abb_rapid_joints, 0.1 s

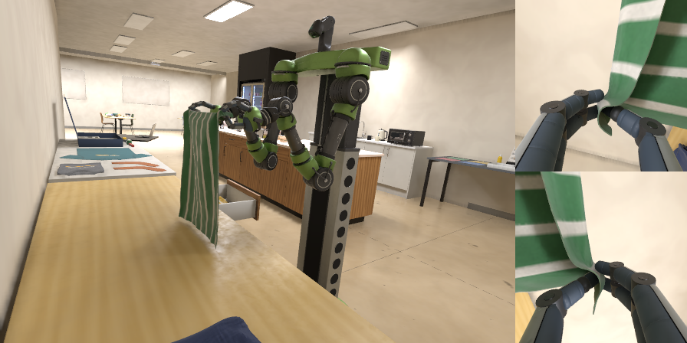R joints -14 10 139 -13 -90 7, 615 -145 1298, 98 0 18, -18 0 98, 0, tips 0 -7 143, 12 1 145, -12 1 145. L joints -11 10 140 -9 -90 5, 617 162 1299, 98 0 18, 18 0 -98, 0, tips 0 5 142, 12 -5 144, -12 -5 144. Torso joints 675. Base. Camera 1043 1039 1309, -54 -82 -21, -84 54 7
T_ROB_R: MoveAbsJ [-14.3,10.0,139.5,-12.6,-90.0,7.3], vmax, fine, tool0;
T_ROB_R: g_MoveTo 0.0;
T_ROB_R: Set_thumb [0.0,-7.2,143.4];
T_ROB_R: Set_index [11.5,0.8,145.1];
T_ROB_R: Set_middle [-11.5,1.0,144.9];
T_ROB_L: MoveAbsJ [-10.9,9.8,139.8,-9.3,-89.8,5.4], vmax, fine, tool0;
T_ROB_L: g_MoveTo 0.0;
T_ROB_L: Set_thumb [0.0,5.0,142.0];
T_ROB_L: Set_index [11.5,-5.0,144.3];
T_ROB_L: Set_middle [-11.5,-5.1,144.3];
Set_torso [674.8];
Set_base [0.0,0.0,0.0];

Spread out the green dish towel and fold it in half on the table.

T_ROB_R: MoveAbsJ [-14.3,9.9,139.6,-12.5,-90.0,7.3], vmax, fine, tool0;
T_ROB_R: Set_thumb [0.0,15.8,129.3];
T_ROB_R: Set_index [11.5,-17.5,134.5];
T_ROB_R: Set_middle [-11.5,-17.6,134.2];
T_ROB_L: MoveAbsJ [-10.9,9.6,140.1,-9.3,-89.9,5.3], vmax, fine, tool0;
T_ROB_L: Set_thumb [0.0,-14.2,130.4];
T_ROB_L: Set_index [11.5,10.6,135.8];
T_ROB_L: Set_middle [-11.5,10.5,136.4];
